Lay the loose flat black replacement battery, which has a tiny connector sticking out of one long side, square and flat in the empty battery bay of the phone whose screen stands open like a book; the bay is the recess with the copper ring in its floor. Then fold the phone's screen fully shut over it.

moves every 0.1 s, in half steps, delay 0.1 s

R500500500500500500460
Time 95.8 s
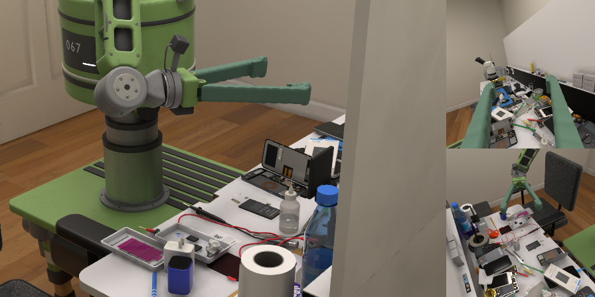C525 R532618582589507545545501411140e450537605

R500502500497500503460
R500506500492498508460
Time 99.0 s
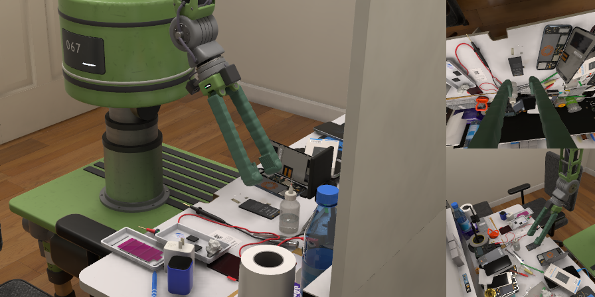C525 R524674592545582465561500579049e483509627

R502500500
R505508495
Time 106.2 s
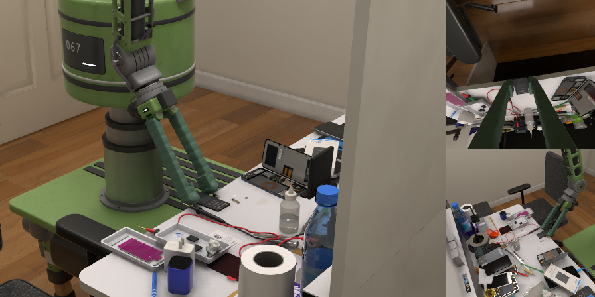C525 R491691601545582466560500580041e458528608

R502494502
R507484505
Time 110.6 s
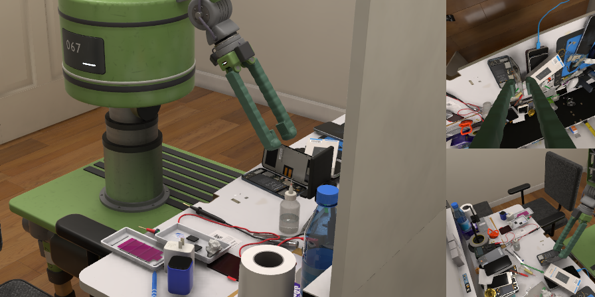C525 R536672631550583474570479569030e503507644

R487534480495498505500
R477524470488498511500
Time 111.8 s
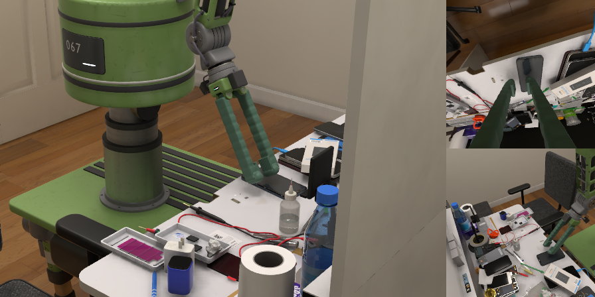C525 R525685614538584462570500571030e503520636

R495516495
R500514498
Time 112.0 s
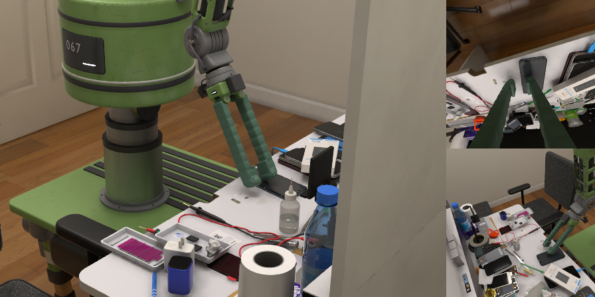C525 R524687613538584462570500571030e502522634

R500510500
hold
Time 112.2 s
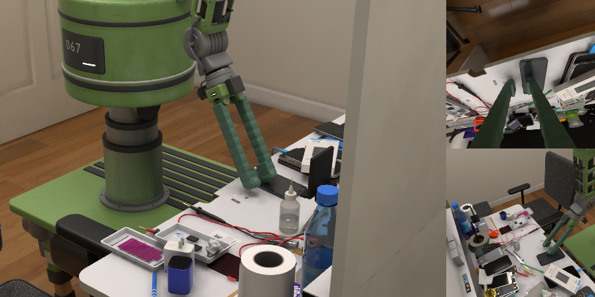C525 R524688613538584462570500571030e502523633

hold
R500496498
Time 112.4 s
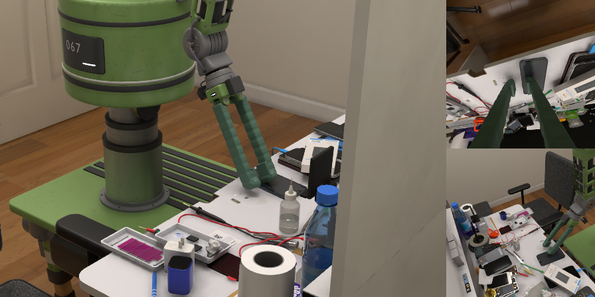C525 R524688613538584463570499571030e502523633

R500484500500502500540
R498466500
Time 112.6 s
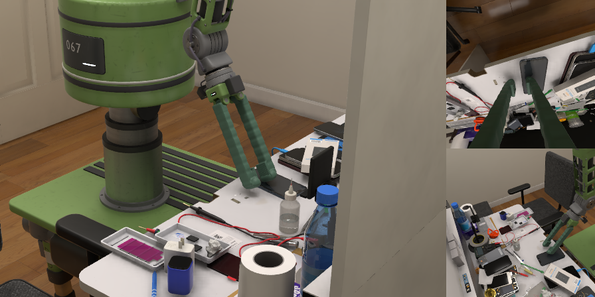C525 R524687613538584463571500571030e502522633

R493452504
R483438506
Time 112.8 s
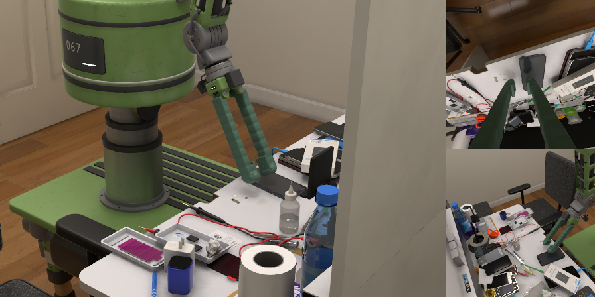C525 R523683613538584462571499570032e501519634

R475428508
R474426510
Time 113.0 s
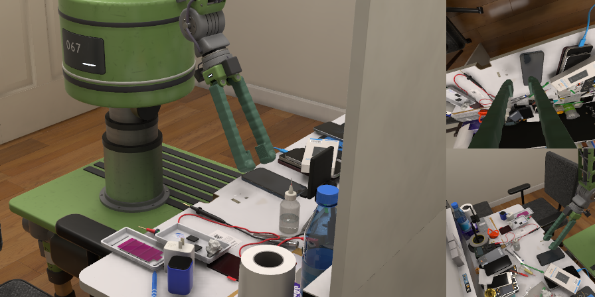C525 R521675614538584462571499570047e498512636

R475432509
R480452504
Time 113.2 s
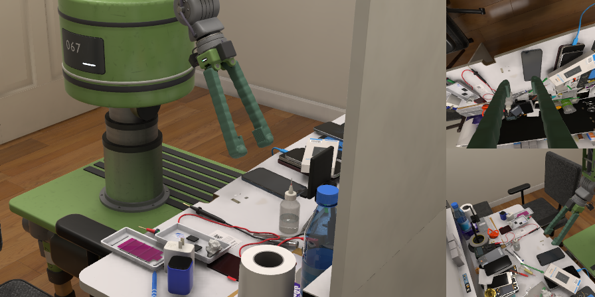C525 R518667615538584462571499571065e493503639

R488472503
R496488501
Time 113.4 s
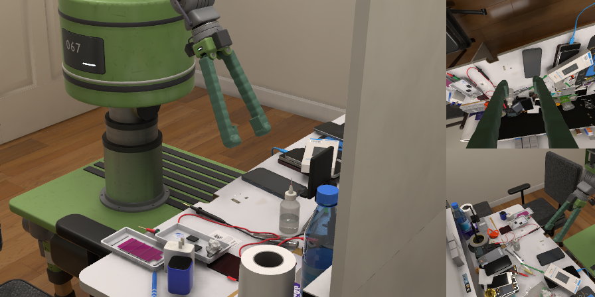C525 R516662615538584462571499570070e489497641

R500496500
hold
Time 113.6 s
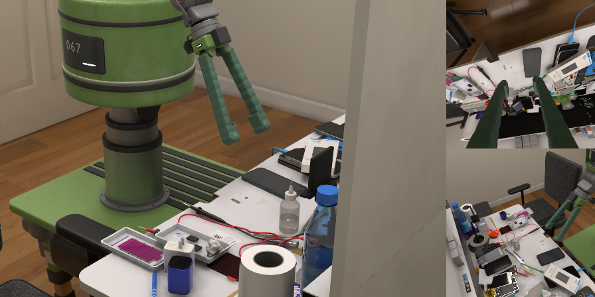C525 R516661616538584462571499570070e488495642

hold
hold
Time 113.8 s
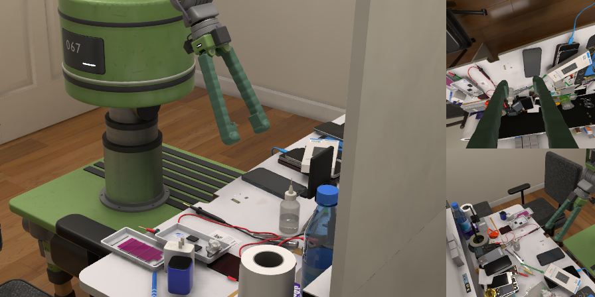C525 R516661616538584462571499570070e488495642

hold
hold
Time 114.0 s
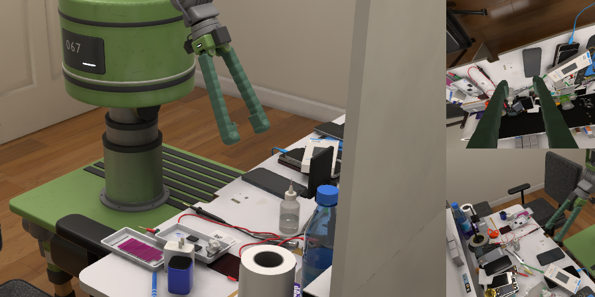C525 R516661616538584462571499570070e488495642

hold
hold
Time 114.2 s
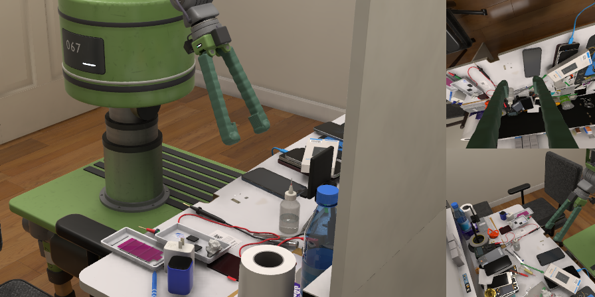C525 R516661615538584462571499570070e488495642

done
